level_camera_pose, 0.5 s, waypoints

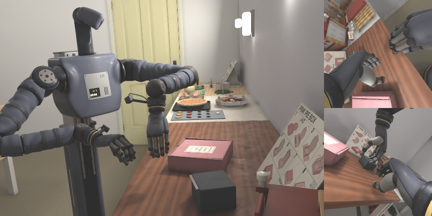R -146 399 1023, 55 77 -33, 66 -64 -39, 23, tips 15 28 125, 21 66 125, 4 66 126, -12 66 122, -27 68 110. L -48 376 1036, 4 98 21, 7 -22 97, 42, tips 15 -18 125, 21 -75 125, 4 -75 125, -12 -75 122, -28 -77 109. Base. Camera 1298, -1 21 98, 100 7 0
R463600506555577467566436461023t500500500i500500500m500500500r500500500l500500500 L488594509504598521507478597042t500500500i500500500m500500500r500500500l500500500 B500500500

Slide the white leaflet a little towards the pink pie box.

R464597506555577467566436461096t500460498i500540499m500541499r500538500l500534494 L507590511482598509480488597015t501486498i500509499m500508499r500508500l500508500
